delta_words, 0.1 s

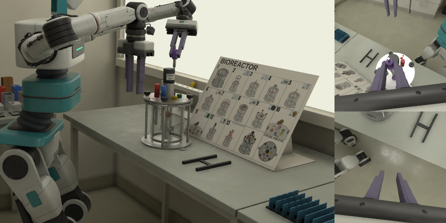R -98 326 1612, 0 100 0, 75 0 -66, 36. L 42 245 1966, -18 71 -68, -96 0 26, 20. Base. Camera 607, 1 24 97, 100 -4 0

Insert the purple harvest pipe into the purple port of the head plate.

R right 0 L left 2 down 9 away 1 tipaway 0 close 20 B500500500
